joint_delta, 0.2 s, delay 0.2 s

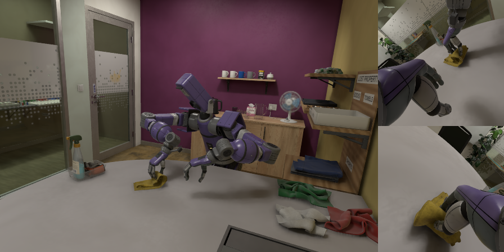R joints 131 17 -102 105 57 -87 107, 543 12 49, -2 1 -100, 97 -25 -2, 11, tips 16 36 124, 21 61 125, 4 62 125, -13 59 122. L joints 86 72 -41 107 105 -61 -32, 518 253 114, 10 -15 -98, -54 83 -18, 47, tips 15 -16 125, 21 -78 126, 4 -78 126, -12 -79 121. Torso joints 267. Base. Camera 1330 910 617, -74 -64 -22, -66 75 4

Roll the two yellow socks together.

R492505552391646518386489t499502500i500498500m500498500r500498500 L502500501500500499501499t500500500i500501500m500500500r500500500 T499 B500500500
